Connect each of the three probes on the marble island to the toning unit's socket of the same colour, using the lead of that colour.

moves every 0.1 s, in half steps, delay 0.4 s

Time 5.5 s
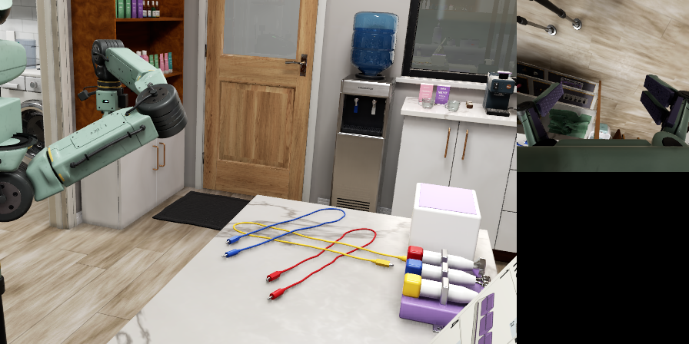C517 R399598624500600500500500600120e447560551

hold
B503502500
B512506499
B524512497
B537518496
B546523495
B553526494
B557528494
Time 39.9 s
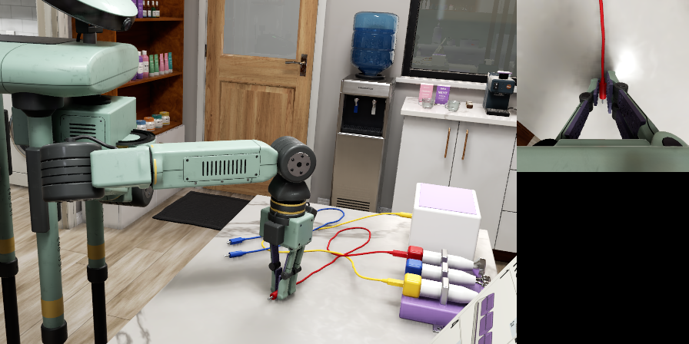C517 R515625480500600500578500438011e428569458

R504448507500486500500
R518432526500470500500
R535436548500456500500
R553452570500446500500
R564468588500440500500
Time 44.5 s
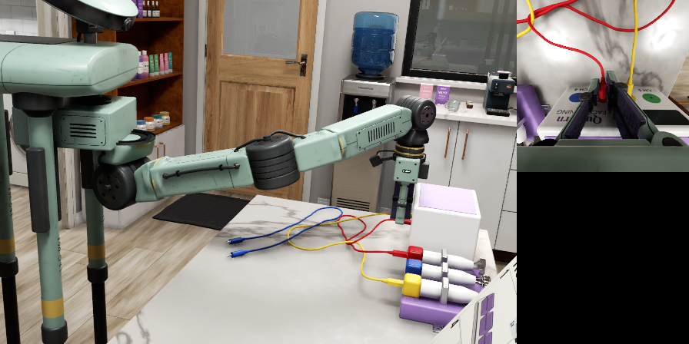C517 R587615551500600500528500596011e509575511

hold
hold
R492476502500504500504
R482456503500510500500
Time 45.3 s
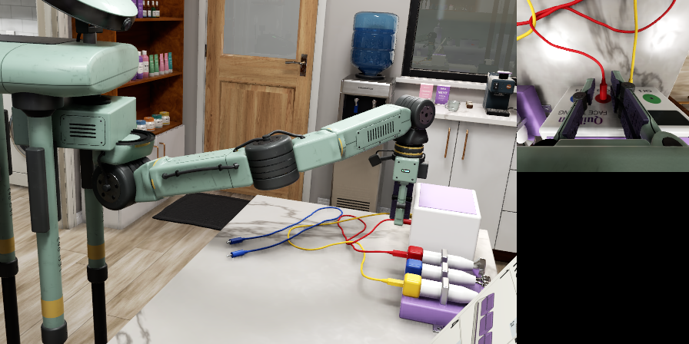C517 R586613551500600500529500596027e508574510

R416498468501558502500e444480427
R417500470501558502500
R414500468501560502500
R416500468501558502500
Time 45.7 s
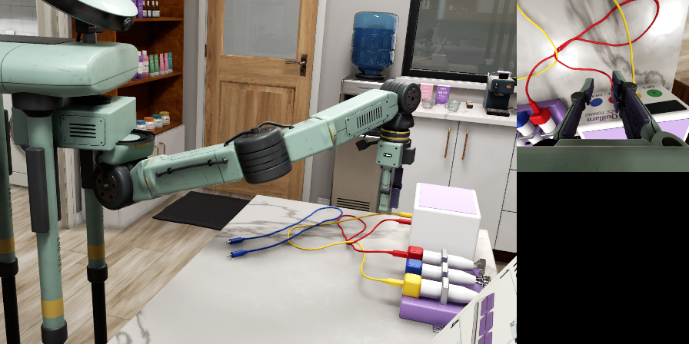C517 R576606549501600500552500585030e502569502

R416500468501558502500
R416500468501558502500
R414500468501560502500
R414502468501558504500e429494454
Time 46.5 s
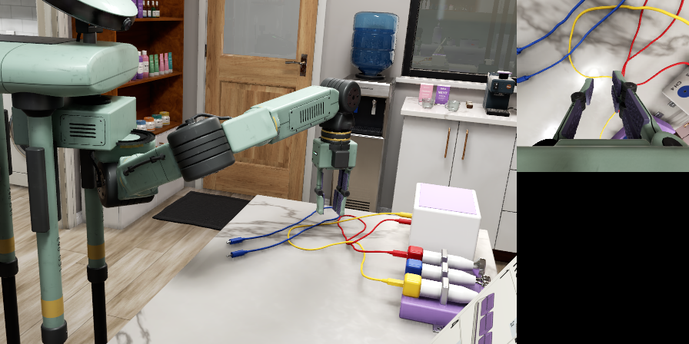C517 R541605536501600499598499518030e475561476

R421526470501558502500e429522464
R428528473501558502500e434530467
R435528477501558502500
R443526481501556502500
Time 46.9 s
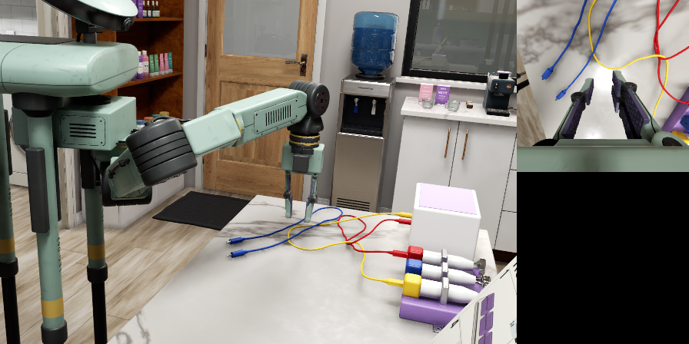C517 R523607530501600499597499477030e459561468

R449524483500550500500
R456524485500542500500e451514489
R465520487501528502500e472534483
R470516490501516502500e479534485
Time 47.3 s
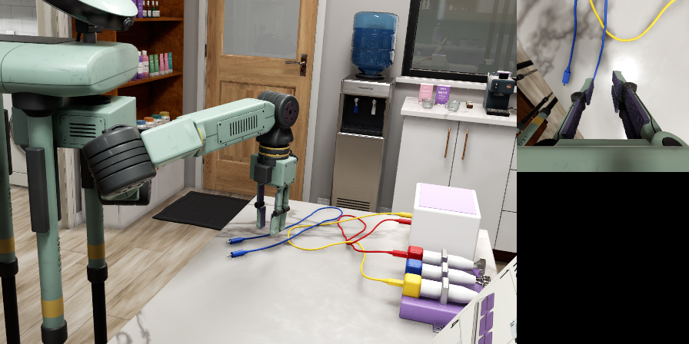C517 R508613524500600500579500439030e444564462

R481508493500508500500
hold
hold
hold
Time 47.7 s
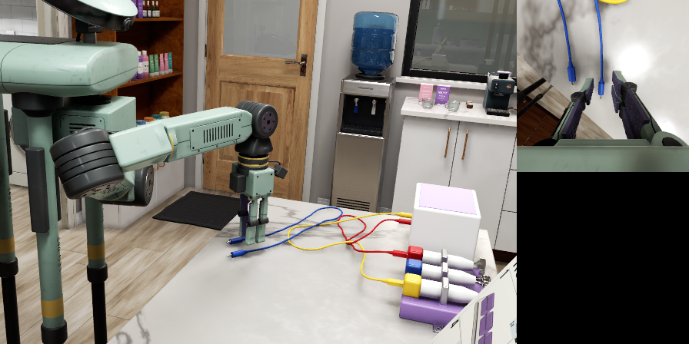C517 R498618521500600500557500418030e433566459

R501518498501500502492
R501532498
R499534498
R500526500
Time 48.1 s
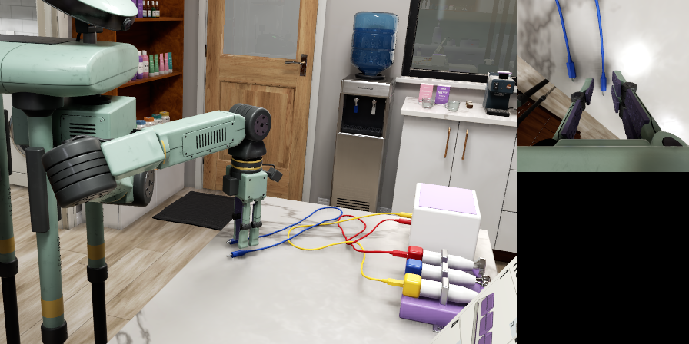C517 R496619520501600500554500416030e431569458

R500514500
hold
hold
R500500500500500500478
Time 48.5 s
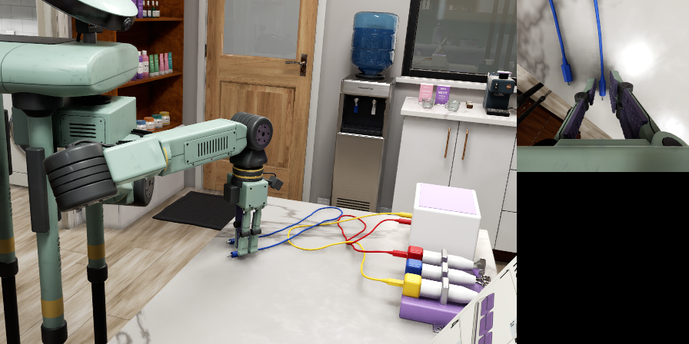C517 R496624520500600500554500416022e431571458

hold
hold
hold
hold
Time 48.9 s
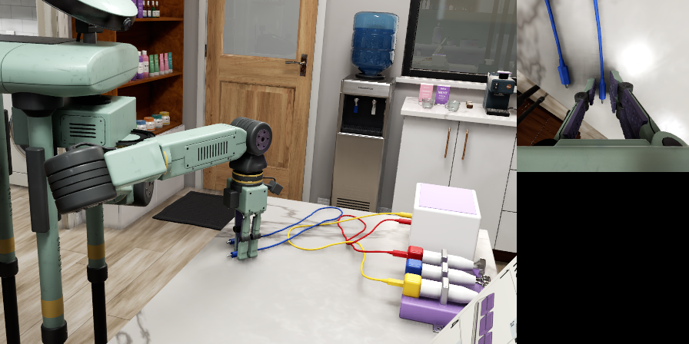C517 R496626520500600500554500416022e431571457

hold
hold
hold
R500478500499494498500
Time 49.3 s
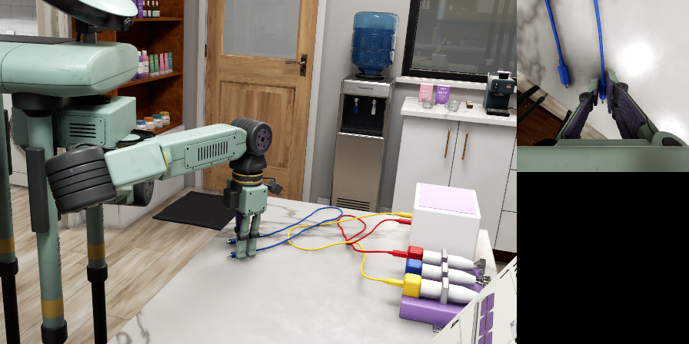C517 R496626520500600500554500416012e431571457

R502456501499486498500
R512446505500472500500
R526450509501460502500
R548456515501450502500
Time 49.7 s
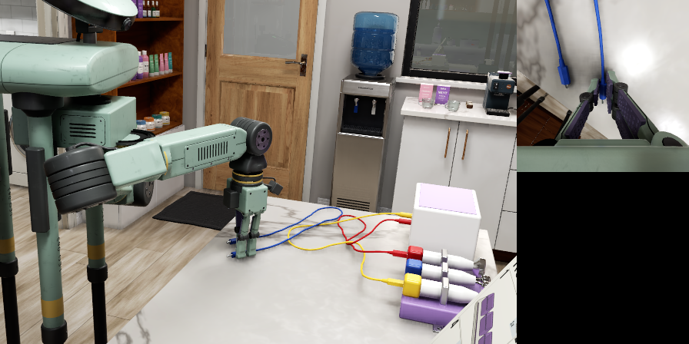C517 R496626520500600500554500416011e431571457

R565464523500444500500
R574476527499442498500
R579484528499440498500
R579492528499442498500
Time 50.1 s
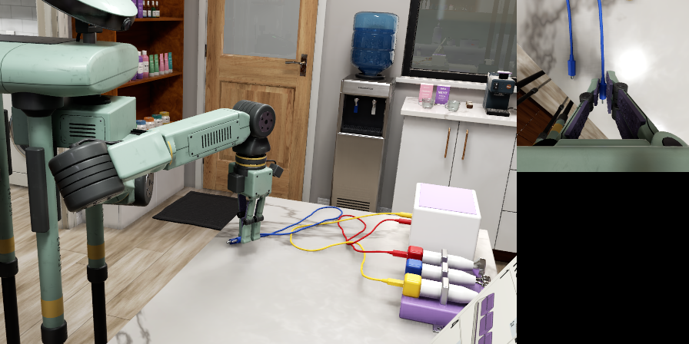C517 R499616521500600500569500427011e435570458

R579496530499442498500e581506529
R581500529499442498500e569484537
R579500530499442498500e560484537
R581500529501440498500e567502537
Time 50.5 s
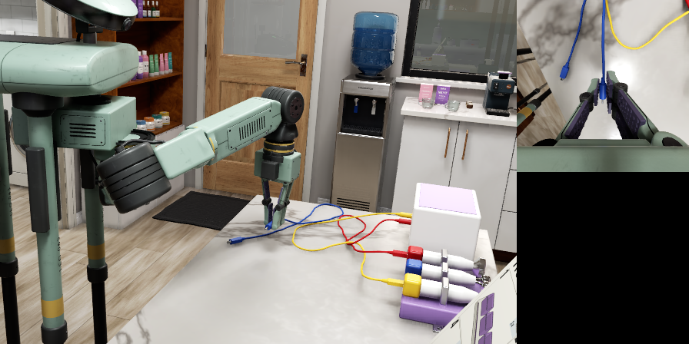C517 R514610526499600500592501462011e454571462

R580502527501442498500e569514539
R580502527499442498500
R581500529499442498500
R579500530499442498500e556496551
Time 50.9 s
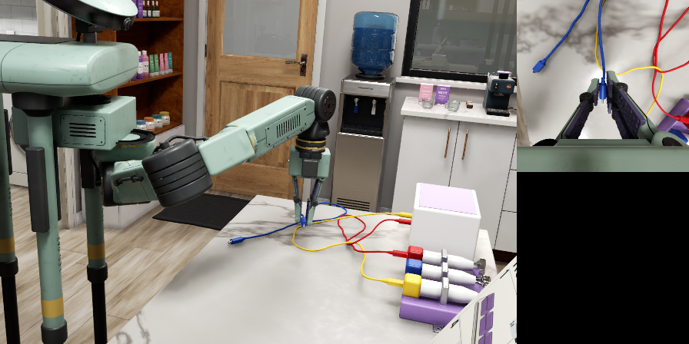C517 R530609532499600500600501503011e470569469

R579502528499442498500e546484551
R576502524501442498500e543492550
R574502520501440498500
R566508514501444498500
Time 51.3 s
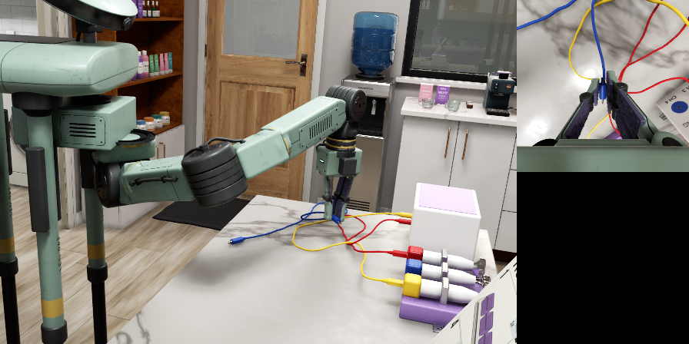C517 R547609538499600500590501544011e485572478

R558512508499446496500
R549516498499452498500
R541518492499462498500
R535518490501476498500
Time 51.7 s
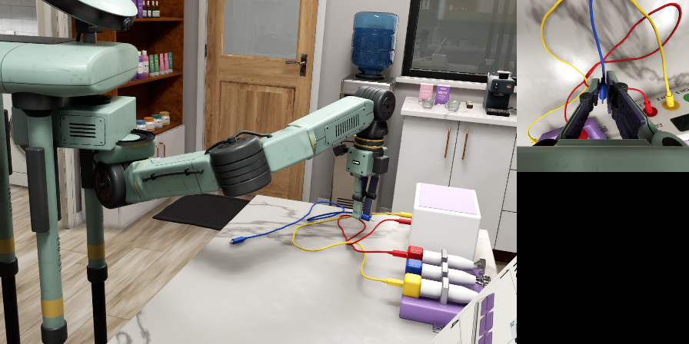C517 R563610543499600500563501577011e495571489

R527516492
R517510493
hold
hold
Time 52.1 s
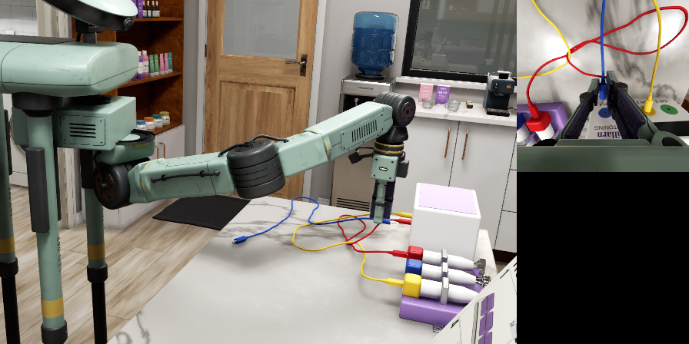C517 R574613544499600500534501594011e501575496

hold
hold
R508500498500498500500
R513498496500496500500
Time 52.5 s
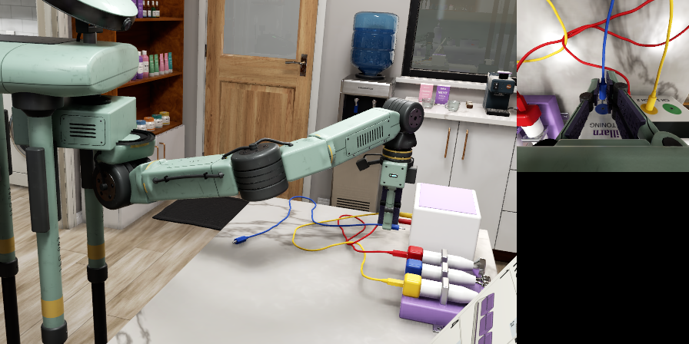C517 R578615542500600500529500596011e502576497

R517498495
R517500495
R521500494
R525500493
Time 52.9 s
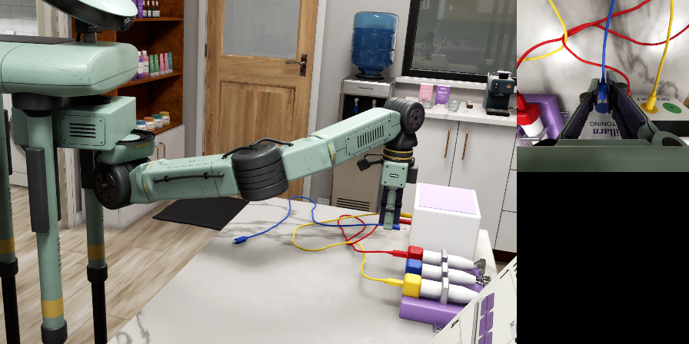C517 R579615542500600500529500596011e502576498

R525500493
R523500492
R517500493
hold
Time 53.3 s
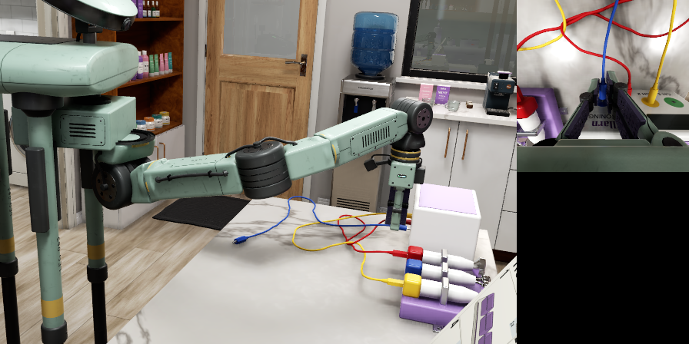C517 R582615541500600500528500596011e504576501

R506500498
R498500501
R496500501
hold
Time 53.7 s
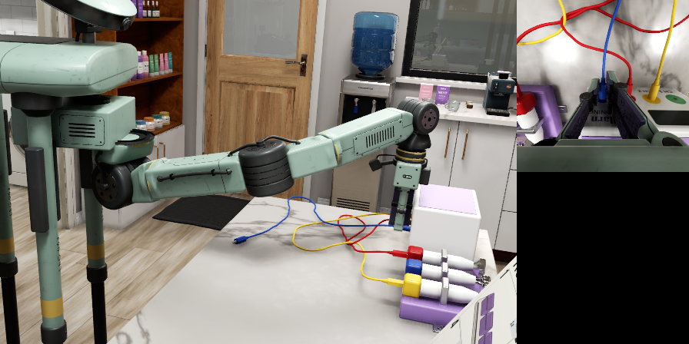C517 R584614541498600500527500596011e506576504

hold
R498500499500500500515
hold
hold
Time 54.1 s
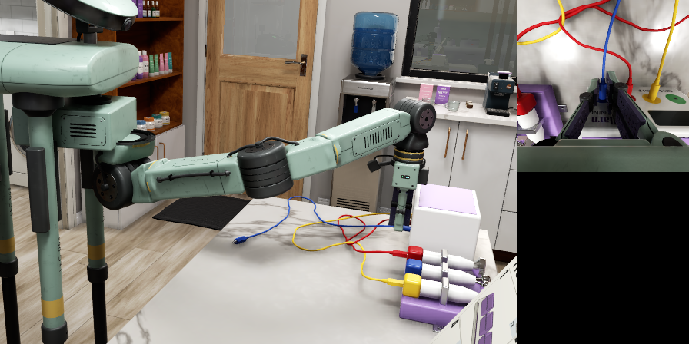C517 R584615541500600500528500596011e505576502

R500500500
hold
hold
R492478502500504500504
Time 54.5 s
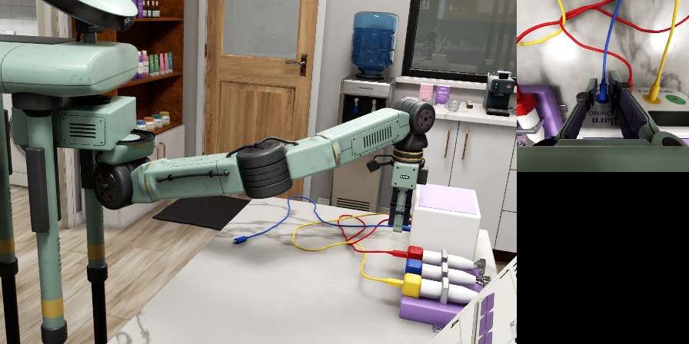C517 R583615541500600500527500596022e505576501

R483456505500510500500
R461452503498524501500
R442468500498538501500
R425484498501548502500
R414492497501554502500
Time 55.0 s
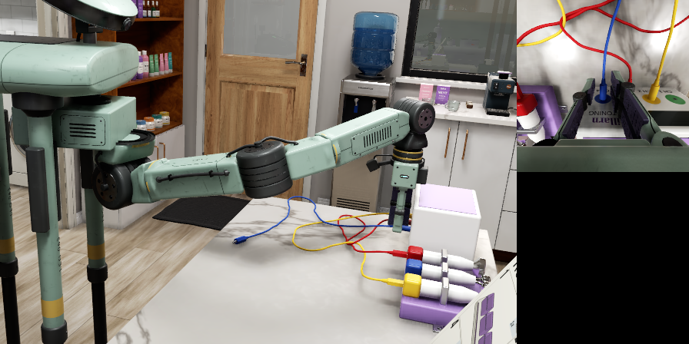C517 R583613541500600500529500596028e504575501

R410496497501558502500
R412498496501558502500
R410500497501558502500
R407500495501558502500
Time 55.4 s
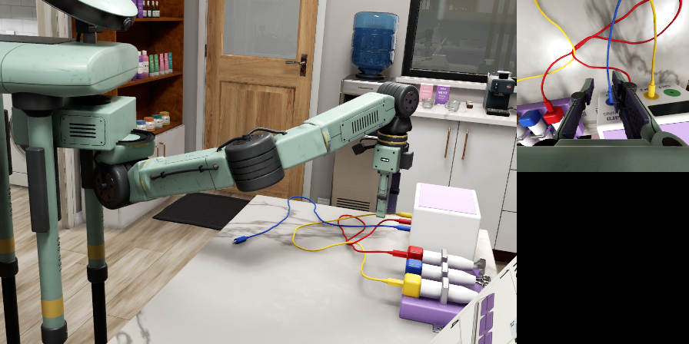C517 R572606541501600499551500586030e499571495

R408500497502558501500
R410502497502558501500
R412506496501558502500
R410510497501558504500
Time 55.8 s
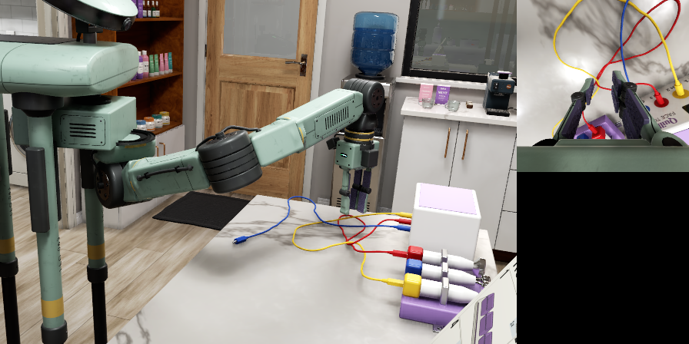C517 R553606540501600499581500559030e487568483

R410514497501558504500
R412520498501558502500e447506467
R416524499501558502500e451514468
R420528498501558502500e449508473
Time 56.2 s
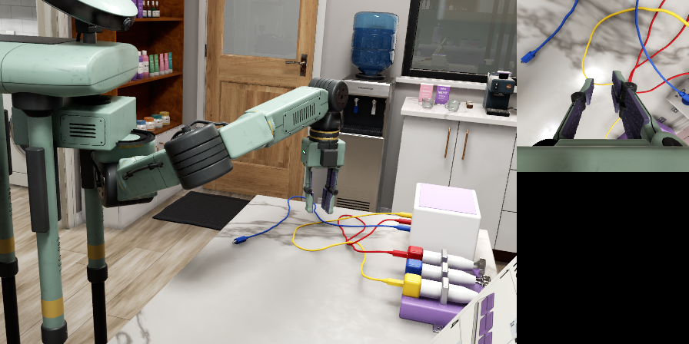C517 R535606539501600499598499521030e474563474

R431528497501556502500e458514477
R439528499501554502500e462516477
R448526498501550502500e465506485
R454520499501544502500e460492491
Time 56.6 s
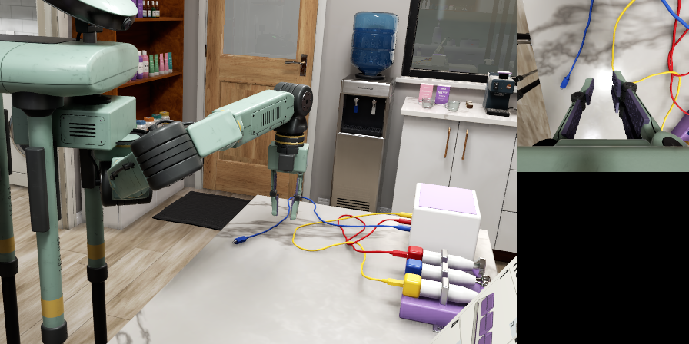C517 R516610539501600500598499479030e462563468

R460516499501530502500
R468516499501516502500
R481510499500506500500
R494504500500502500500
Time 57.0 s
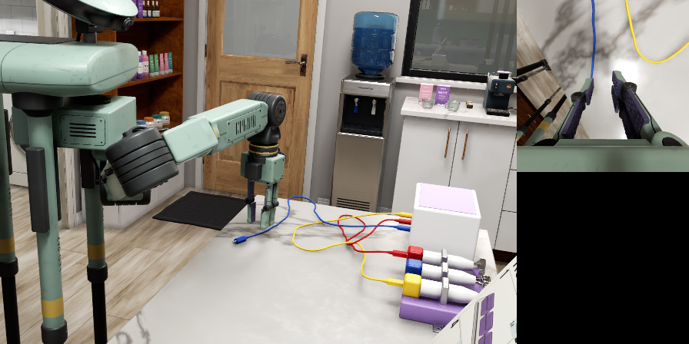C517 R503616538500600500582499443030e453564464

hold
hold
R500516500500500500492
R500532500
